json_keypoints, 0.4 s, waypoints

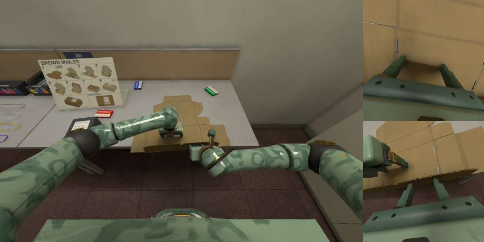R 412 -74 809, 62 18 -76, 12 -98 -13, 50. L 503 51 766, 19 0 -98, 0 -100 0, 90. Base. Head 0 52. Camera 148 0 1343, 62 0 -78, 0 -100 0
{"right": {"points": [337.2, -94.6, 900.5, 407.6, -39.3, 813.3, 416.1, -107.8, 804.5]}, "left": {"points": [480.0, 51.3, 884.1, 502.9, -3.6, 766.3, 502.4, 106.1, 766.2]}, "base": [0.0, 0.0, 0.000], "head": [-0.001, 0.901]}

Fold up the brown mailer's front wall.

{"right": {"points": [385.9, -90.8, 877.5, 456.9, -35.5, 790.7, 465.3, -104.8, 781.9]}, "left": {"points": [478.4, 55.2, 870.0, 499.0, -0.3, 752.0, 500.3, 109.7, 751.9]}, "base": [-0.1, 0.0, 0.000], "head": [0.009, 0.895]}
